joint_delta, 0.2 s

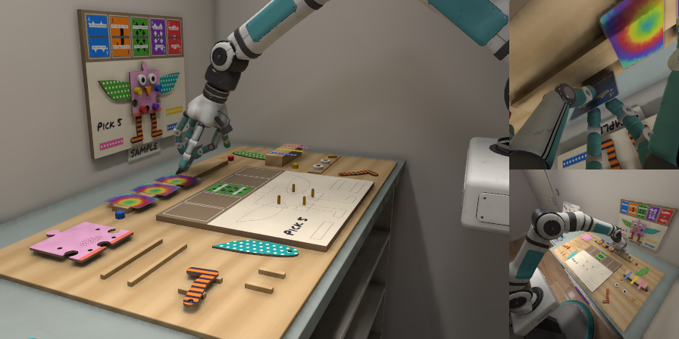R joints 6 42 82 6 31 -13, 785 -60 70, 42 1 -91, 91 4 42, 21, tips 0 -10 147, 112 -36 129, 14 19 147, -13 18 147, -113 -37 129. Torso joints 642. Base. Camera 171 903 336, 40 -88 -27, -91 -42 0

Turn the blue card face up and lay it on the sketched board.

R500498501504498497491t500505500i500500500m497496500r503496500l500500500 B500500500
